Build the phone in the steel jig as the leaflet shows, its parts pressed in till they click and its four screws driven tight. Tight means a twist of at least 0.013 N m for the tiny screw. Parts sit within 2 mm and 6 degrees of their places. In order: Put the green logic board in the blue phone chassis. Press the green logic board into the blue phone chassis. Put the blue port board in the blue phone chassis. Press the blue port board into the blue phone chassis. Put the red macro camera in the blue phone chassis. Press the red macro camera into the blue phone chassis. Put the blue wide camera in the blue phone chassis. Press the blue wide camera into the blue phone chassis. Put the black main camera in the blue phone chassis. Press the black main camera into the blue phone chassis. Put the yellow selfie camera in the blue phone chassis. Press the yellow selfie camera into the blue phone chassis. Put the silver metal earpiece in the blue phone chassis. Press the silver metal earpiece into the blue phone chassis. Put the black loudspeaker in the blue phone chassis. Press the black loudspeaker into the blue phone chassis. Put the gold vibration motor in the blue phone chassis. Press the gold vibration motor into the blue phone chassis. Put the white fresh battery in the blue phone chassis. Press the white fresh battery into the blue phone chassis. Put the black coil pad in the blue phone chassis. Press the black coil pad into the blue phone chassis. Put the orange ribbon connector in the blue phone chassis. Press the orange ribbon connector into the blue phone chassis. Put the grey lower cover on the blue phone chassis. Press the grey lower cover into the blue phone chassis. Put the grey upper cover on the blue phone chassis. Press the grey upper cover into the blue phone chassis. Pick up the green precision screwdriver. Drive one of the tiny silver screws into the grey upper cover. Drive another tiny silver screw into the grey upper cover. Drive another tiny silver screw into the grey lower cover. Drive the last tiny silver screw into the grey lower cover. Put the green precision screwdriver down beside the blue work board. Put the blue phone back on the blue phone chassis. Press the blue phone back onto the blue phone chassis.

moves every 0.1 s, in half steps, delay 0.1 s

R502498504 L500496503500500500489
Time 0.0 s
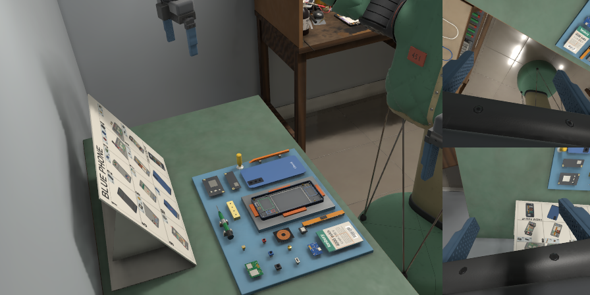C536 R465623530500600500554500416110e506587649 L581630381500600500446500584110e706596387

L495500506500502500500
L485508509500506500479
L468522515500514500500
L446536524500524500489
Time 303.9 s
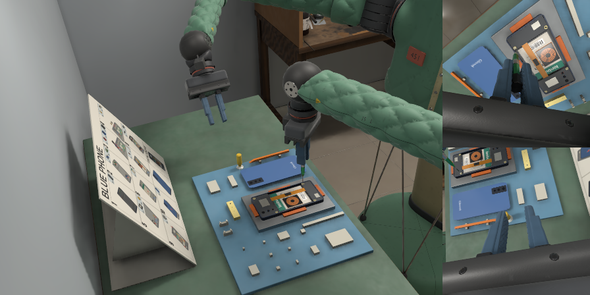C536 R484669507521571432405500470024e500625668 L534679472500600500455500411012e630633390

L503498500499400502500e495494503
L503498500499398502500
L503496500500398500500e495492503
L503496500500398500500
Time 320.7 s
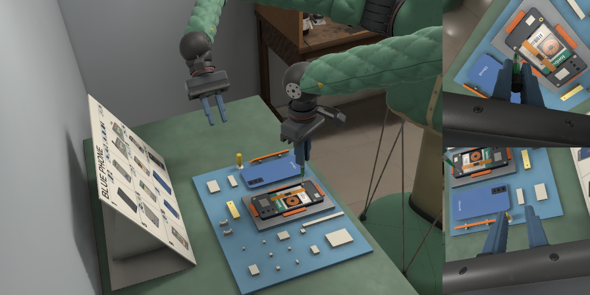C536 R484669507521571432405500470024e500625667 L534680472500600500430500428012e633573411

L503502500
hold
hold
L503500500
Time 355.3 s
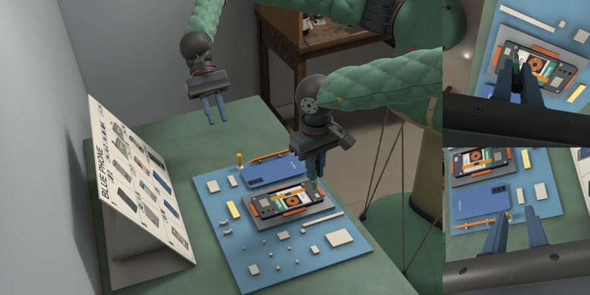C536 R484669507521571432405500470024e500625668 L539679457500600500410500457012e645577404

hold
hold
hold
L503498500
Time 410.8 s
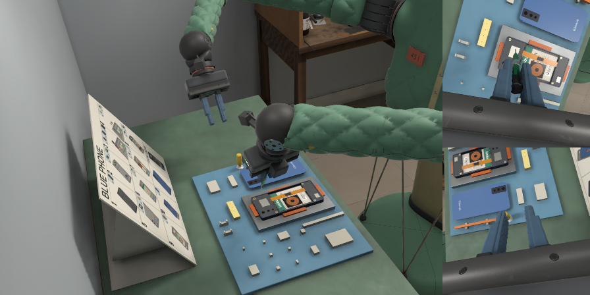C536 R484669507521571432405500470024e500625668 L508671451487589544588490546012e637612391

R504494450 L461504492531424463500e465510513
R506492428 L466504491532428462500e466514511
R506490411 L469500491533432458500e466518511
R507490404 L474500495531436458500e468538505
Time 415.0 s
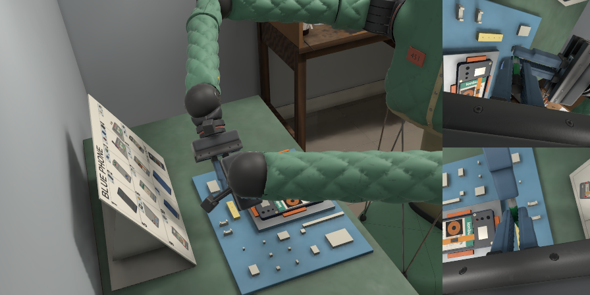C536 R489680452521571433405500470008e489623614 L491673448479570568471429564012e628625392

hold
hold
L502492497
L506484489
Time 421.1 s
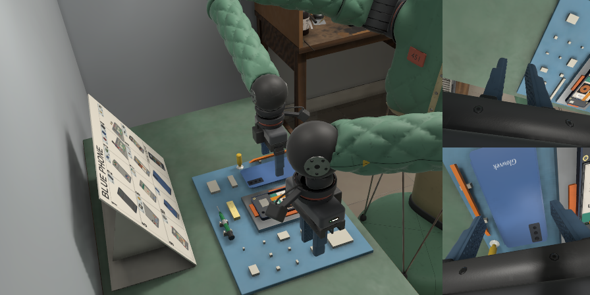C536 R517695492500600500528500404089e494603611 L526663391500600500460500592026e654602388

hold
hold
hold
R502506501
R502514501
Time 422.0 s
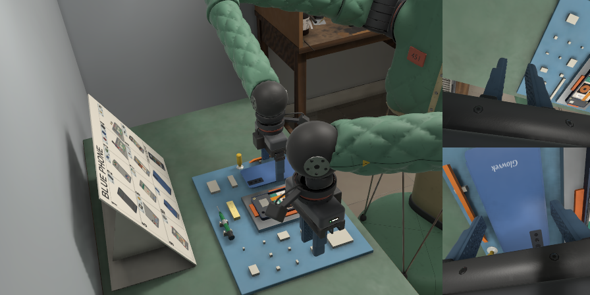C536 R517700492500600500529500404089e493606610 L526663391500600500460500592026e654602388

hold
R500500503
R500498503498500499460
R500498503498500499460
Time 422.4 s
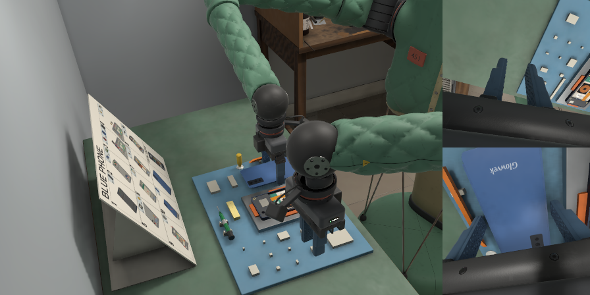C536 R517702492500600500529500404089e493607609 L526663391500600500460500592026e654602388

R500498503500500500460
R500498503500500500490
R502498501500500500490
R500498503500500500490
hold
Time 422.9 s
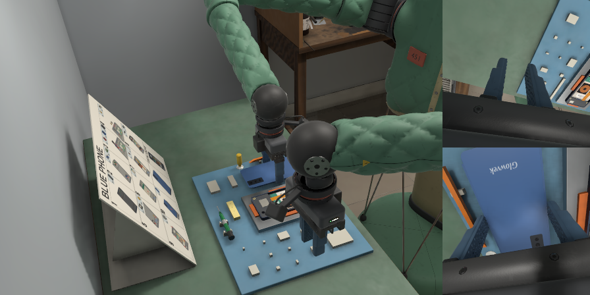C536 R517702492500600500529500404080e493607610 L526663391500600500460500592026e654602388

hold
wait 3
R502486501
R502474501e503492490
R503464492
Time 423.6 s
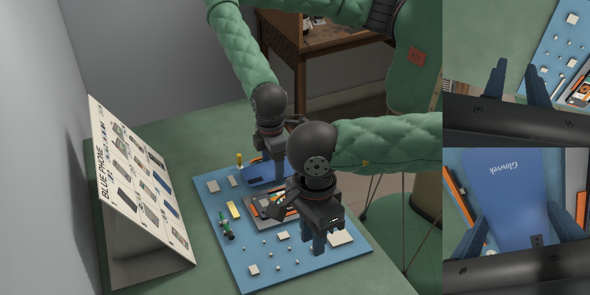C536 R517700491500600500529500404080e493607610 L526663391500600500460500592026e654602388

R506458482
R508462463
R509472446
R513484431e508502422
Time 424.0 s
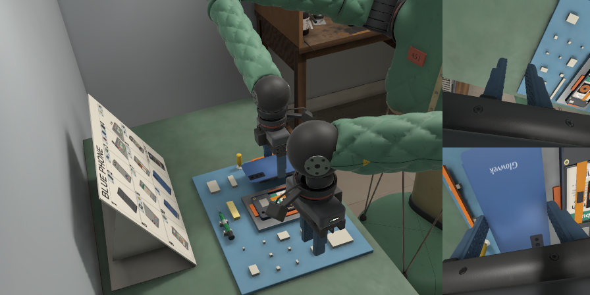C536 R519693485500600500529500404080e494603606 L527662391500600500460500592026e654602388

R516490421e511504412
R516496424e511510415
R515500433
R510506449
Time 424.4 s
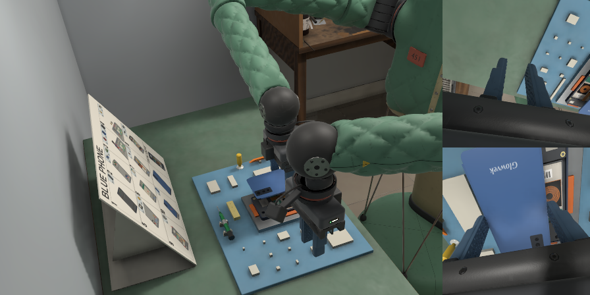C536 R522692468500600500529500404080e497602590 L526663391500600500461500592026e654602388

R508510463
R506510479
R502508494
R502504501
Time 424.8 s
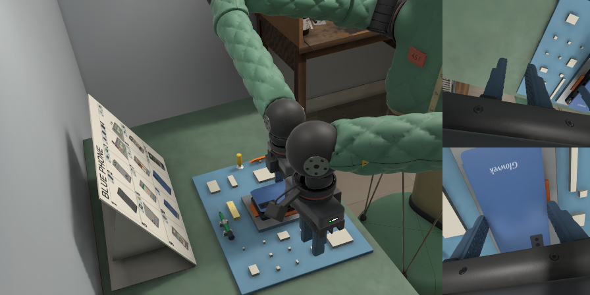C536 R523694461500600500529500404080e498604581 L526663391500600500461500592026e654602388

hold
hold
hold
R499506502
R499512502
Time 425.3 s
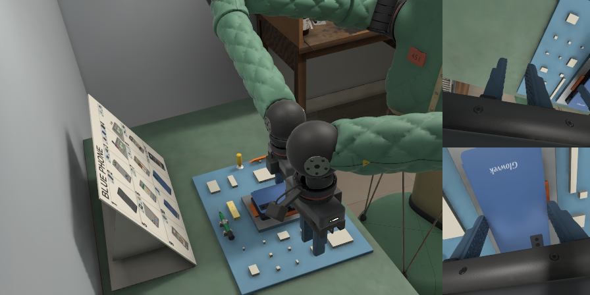C536 R523695461500600500529500404080e498604580 L526663391500600500460500592026e654602388

R500512503
R500508503
R502504501
R502500501500500500510
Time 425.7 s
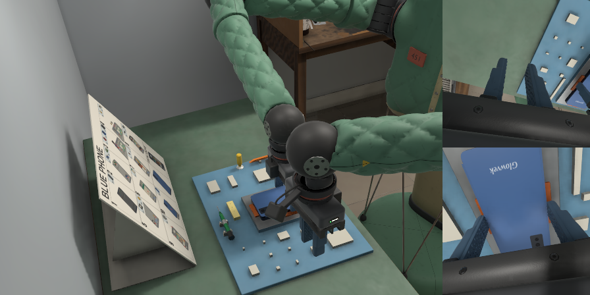C536 R523698461500600500529500404080e498606580 L526663391500600500460500592026e654602388

R500498503500500500505
hold
hold
hold
hold
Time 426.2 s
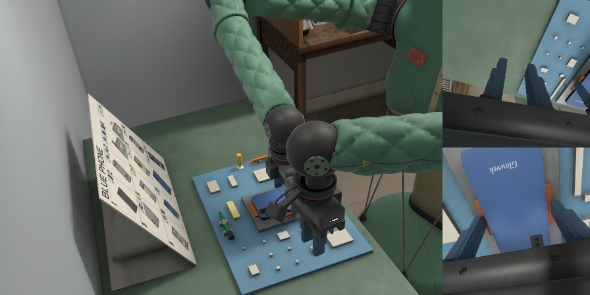C536 R523698460501600500529500404090e498606580 L526663391500600500460500592026e654602388

hold
hold
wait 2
R500492503
R500486503
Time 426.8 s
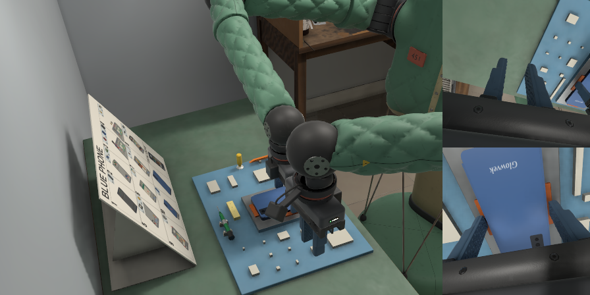C536 R523698460500600500529500404085e498606580 L526663391500600500460500592026e654602388

hold
R503494502
R503496502500500500460
R500498503500500500460
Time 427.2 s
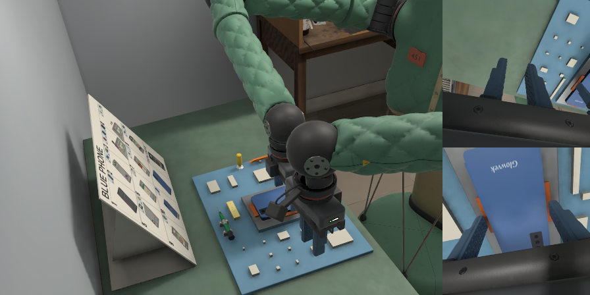C536 R523697461500600500529500404085e498606580 L526663391500600500460500592026e654602388

R500498503500500500460
R500498503500500500460
R502496501500500500479
hold
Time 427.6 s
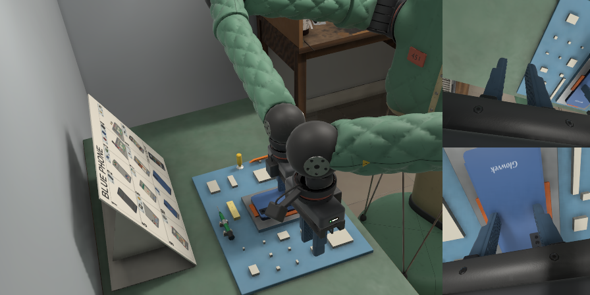C536 R523697461500600500529500404044e498606580 L526663391500600500460500592026e654602388

R500498503
R500504503
R500510503
R500512503
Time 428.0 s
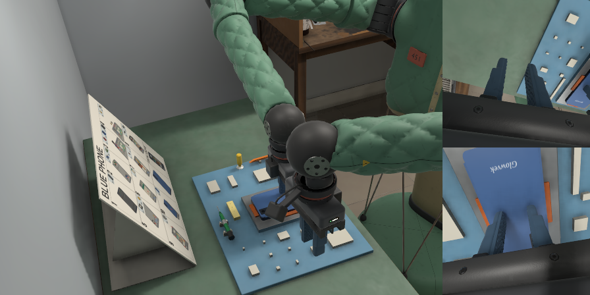C536 R523697460500600500529500404030e498606580 L526663391500600500460500592026e654602388

R500518503
R500520503500500500500e500516484
hold
hold
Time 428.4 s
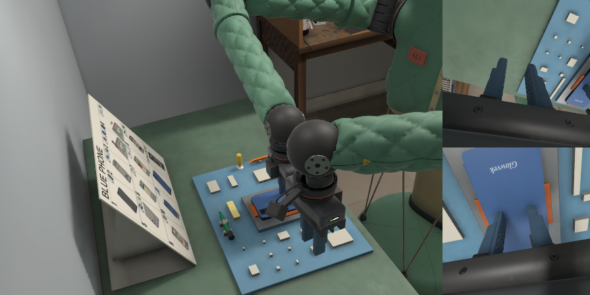C536 R523698460500600500529500404030e498606579 L527662391500600500460500592026e654602388

R500508503
R500494503
R500468503
R501440506500500500504
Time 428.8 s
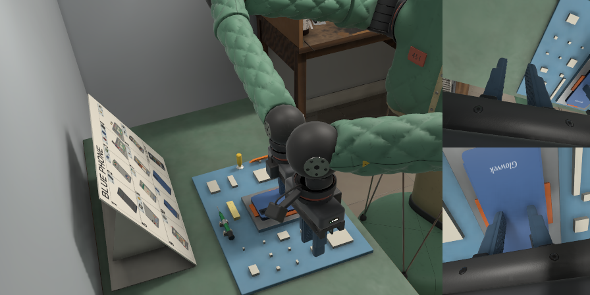C536 R523698460500600500529500404030e498606579 L526663391500600500460500592026e653602388

R500428516
R496430525499500502511e503476522
R492440537e501478531
R486446547500500500507e496486540
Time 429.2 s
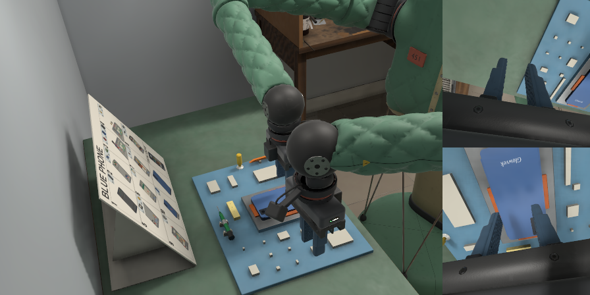C536 R522684463500600500529500404041e499599584 L527662391500600500460500592026e654602388

R481456556e493492548
R482462562500500500507e492496552
R482466565e494498553
R484472559501500498507e494502546
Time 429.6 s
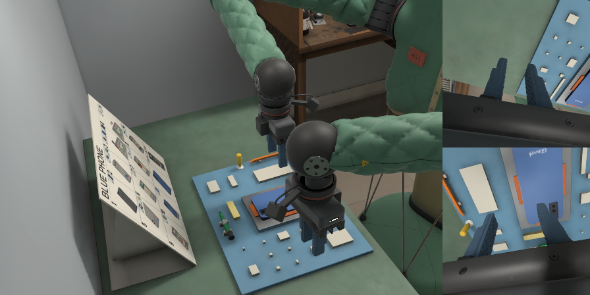C536 R518675474500600500529500404055e498594598 L526663391500600500460500592026e654602388

R486476550
R490482538500500500508
R493488525
R495492516
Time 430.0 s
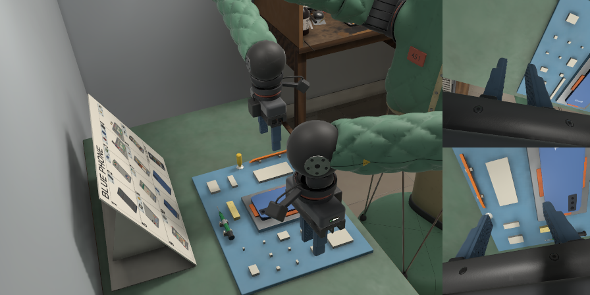C536 R516670485500600500529500404070e498593609 L527663391500600500460500592026e654602388

hold
hold
hold
R502496504
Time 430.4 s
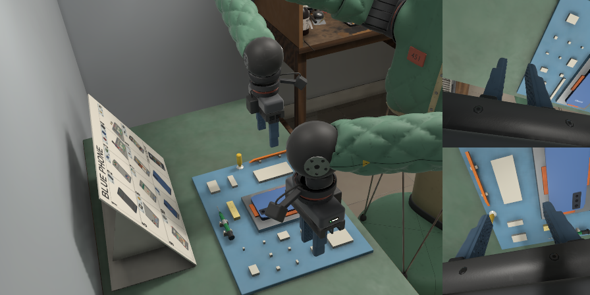C536 R515669487500600500529500404070e498593611 L526663391500600500460500592026e654602388

hold
hold
hold
hold
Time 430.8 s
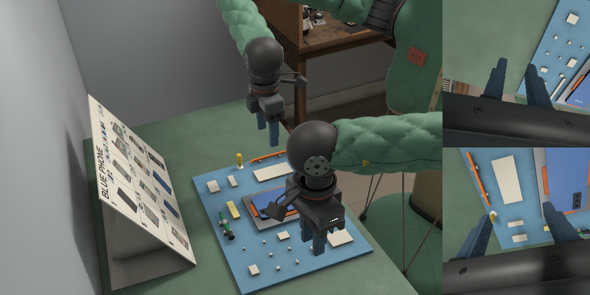C536 R515669487500600500529500404070e498593611 L526663391500600500460500592026e654602388

hold
hold
hold
hold
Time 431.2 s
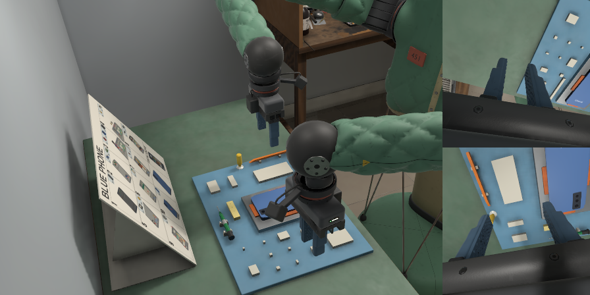C536 R515669487500600500529500404070e498593611 L526663391500600500460500592026e654602388

done
